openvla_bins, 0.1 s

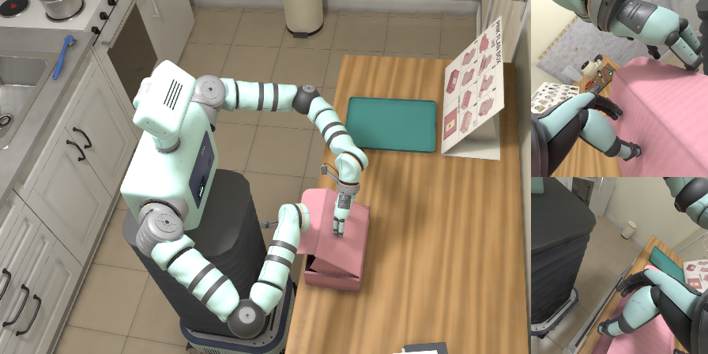R 74 156 1651, -5 67 74, 21 -71 67, 56, tips 12 5 105, 18 74 106, 4 73 105. L 218 136 1639, 6 56 83, 20 -82 54, 55, tips 13 -5 105, 17 -73 105, 3 -73 105. Base. Camera 2454, -13 -57 -81

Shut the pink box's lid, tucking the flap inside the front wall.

133 133 133 125 140 120 179 128 128 128 128 128 128 128 128 128 128 128 128 128 128 128 174 128 128 128 128 128 128 128 128 128 128 128 128
